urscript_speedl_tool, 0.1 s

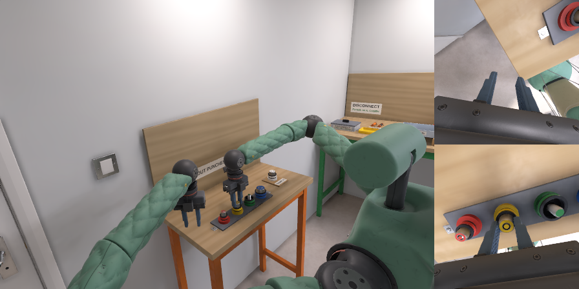R 36 617 949, 0 100 0, 77 0 64, 27. L -139 566 760, 0 100 0, 100 0 -1, 35. Base. Camera 673, -3 33 94, 100 9 0

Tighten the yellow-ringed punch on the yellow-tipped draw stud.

speedl(in_tool([-0.002, -0.004, 0.003, 0.00, -0.02, 2.10]), a=5) # right
rq_move(255) # right
speedl(in_tool([0.000, 0.000, 0.000, 0.00, 0.00, 0.00]), a=5) # left
rq_move(174) # left
set_base([0.000, 0.000, 0.00])
